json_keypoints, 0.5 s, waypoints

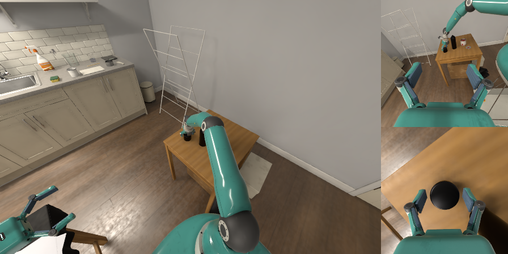R 613 -531 767, 32 -19 -93, -52 -86 0, 80. L 476 123 1088, 13 -98 -17, -96 -8 -28, 96. Camera 119 -59 1521, 50 -51 -70, -72 -70 0
{"right": {"points": [574.1, -508.1, 878.0, 638.6, -488.6, 766.8, 586.8, -574.2, 766.8]}, "left": {"points": [460.8, 240.1, 1108.4, 420.5, 118.2, 1072.4, 531.7, 127.2, 1104.3]}}

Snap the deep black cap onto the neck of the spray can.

{"right": {"points": [575.0, -509.5, 864.0, 639.9, -490.3, 753.0, 588.1, -575.8, 753.0]}, "left": {"points": [460.4, 240.3, 1108.5, 420.0, 118.4, 1072.5, 531.1, 127.4, 1104.6]}}
